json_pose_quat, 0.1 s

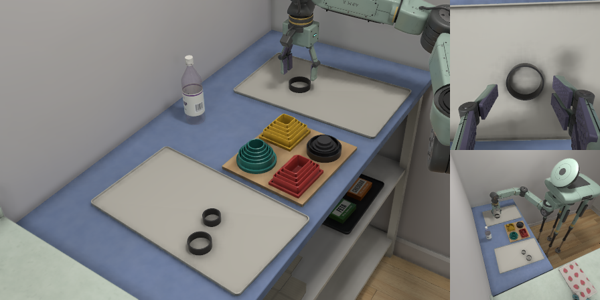R 731 -257 58, 0 -1 -100, 100 -2 0, 75. Base. Camera 49 944 883, 49 -61 -62, -81 -59 -6
{"arm": {"position": [0.731, -0.257, 0.058], "rotation": [0.003, 0.715, 0.699, -0.004], "gripper": 0.075}, "base": [0.000, 0.000, 0.000]}

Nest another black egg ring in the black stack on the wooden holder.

{"arm": {"position": [0.731, -0.257, 0.039], "gripper": 0.074}}
